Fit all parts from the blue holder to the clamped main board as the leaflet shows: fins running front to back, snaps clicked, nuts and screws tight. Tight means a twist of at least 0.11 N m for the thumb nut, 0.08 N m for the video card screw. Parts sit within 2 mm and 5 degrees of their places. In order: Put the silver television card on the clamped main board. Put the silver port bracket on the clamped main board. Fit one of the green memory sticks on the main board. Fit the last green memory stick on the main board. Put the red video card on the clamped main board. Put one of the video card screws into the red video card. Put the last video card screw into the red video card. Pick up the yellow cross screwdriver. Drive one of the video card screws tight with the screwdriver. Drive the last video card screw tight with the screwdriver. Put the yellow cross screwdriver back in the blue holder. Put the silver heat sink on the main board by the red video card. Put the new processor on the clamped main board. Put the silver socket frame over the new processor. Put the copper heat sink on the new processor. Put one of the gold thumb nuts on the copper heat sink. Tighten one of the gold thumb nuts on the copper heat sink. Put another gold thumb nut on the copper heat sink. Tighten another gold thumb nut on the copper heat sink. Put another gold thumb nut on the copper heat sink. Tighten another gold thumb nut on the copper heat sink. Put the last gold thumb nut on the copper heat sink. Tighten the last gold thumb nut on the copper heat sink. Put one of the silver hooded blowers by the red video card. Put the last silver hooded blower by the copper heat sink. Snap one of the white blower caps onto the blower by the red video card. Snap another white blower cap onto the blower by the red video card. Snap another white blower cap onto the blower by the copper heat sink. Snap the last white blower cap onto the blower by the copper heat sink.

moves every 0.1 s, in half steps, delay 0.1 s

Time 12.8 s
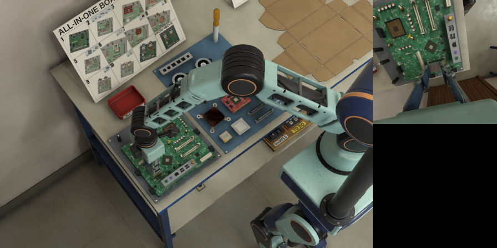C563 R465871403500600500560500420032e525737400

R500502500
hold
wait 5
R501500502
R501504502502498499500
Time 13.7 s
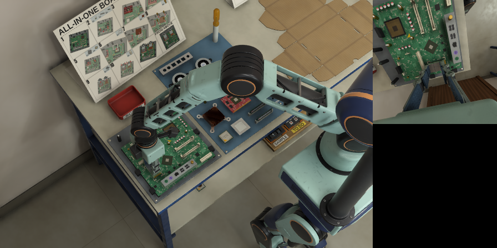C563 R465871403500600500560500420032e525738400

R501508502
R500510500
R500510500
R500510500
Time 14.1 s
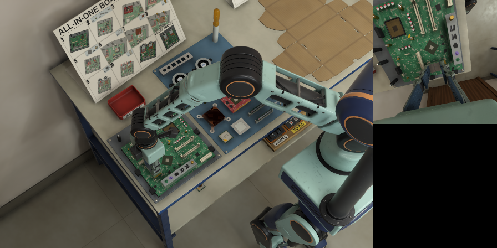C563 R465873403501600501561500421032e524739400

R500510500
R500510500
R501508502
hold
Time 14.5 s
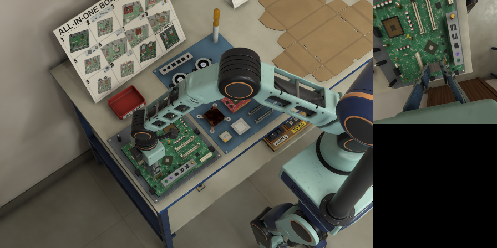C563 R465874403500600500561500421032e524740400

R501506502500500500500
hold
hold
R501504502
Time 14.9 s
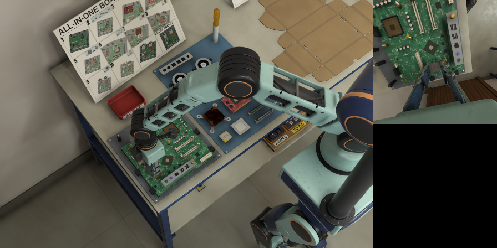C563 R465875403501600499561499421032e523740400

R501500502503500500510
R501500502503500500508
hold
hold
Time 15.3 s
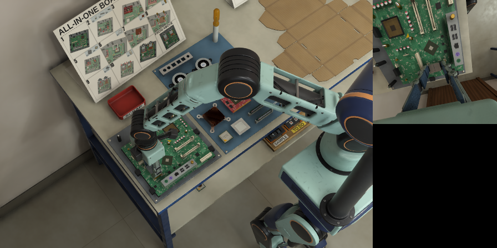C563 R465875403501600500561500421040e523740400

R500496500
R500480500
R501464504
R505456526
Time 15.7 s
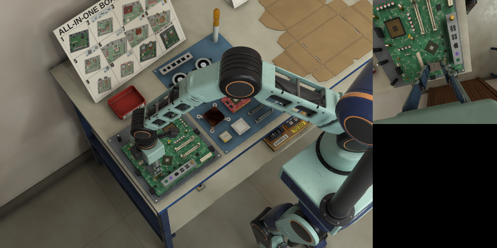C563 R465872403501600501561500421040e524739400

R509454554
R513470583
R518488602499502498500
R519498607
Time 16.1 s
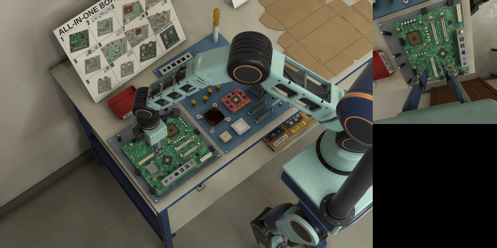C563 R468864417501600501561500420040e529733406

R519500609
R519500609501500502500
R519500609501502502500
R518500605
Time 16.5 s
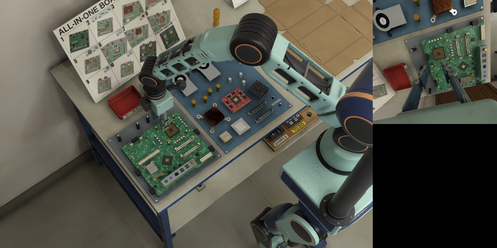C563 R472864441501600500560500420040e532735419

R520502608
R519500607
R519500609
R519500609500502500500
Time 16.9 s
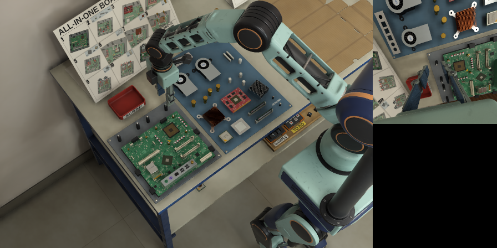C563 R476864464501600500559499420040e536738431

R520502608
R519500607501502502500
R518500605
R518504602
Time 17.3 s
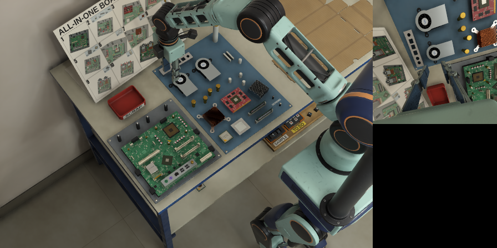C563 R480864488500600499558499419040e539746443

R514512590
R510528565
R507540535503500500500
R503534513
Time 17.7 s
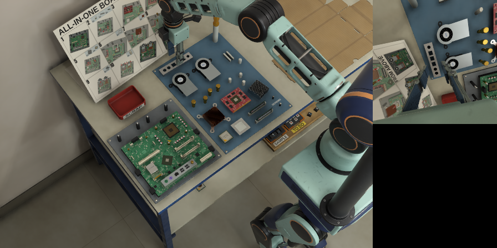C563 R484868505501600499558499419040e541758453

R498518504
R498510501
R500506500
hold
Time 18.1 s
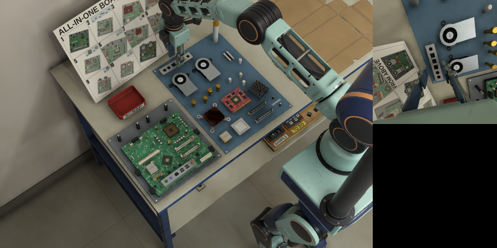C563 R483872506500600500558500419040e541762454

hold
hold
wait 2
R500518500
R502536499
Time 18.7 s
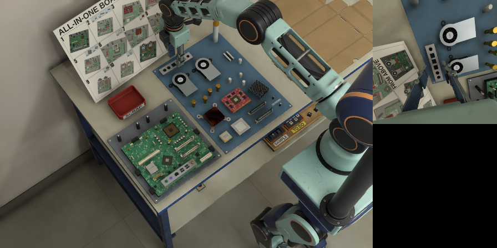C563 R483872506500600500558500419040e541762454

R502538499499500498500
R500524500
hold
R500502500
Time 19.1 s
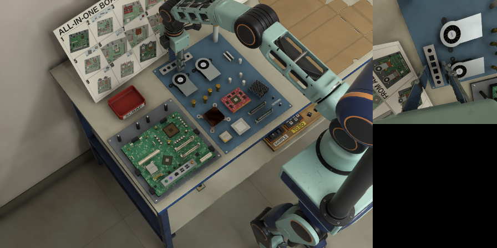C563 R484879506501600500558499419040e540767455

hold
R500500500500500500479
R500500500
hold
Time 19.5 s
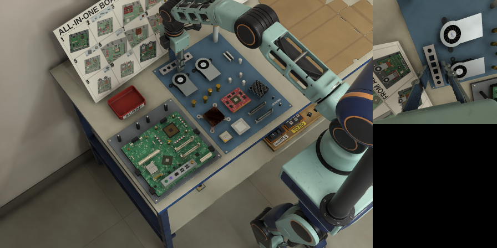C563 R484879506501600500558499419034e540767455

hold
hold
hold
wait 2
R500482500
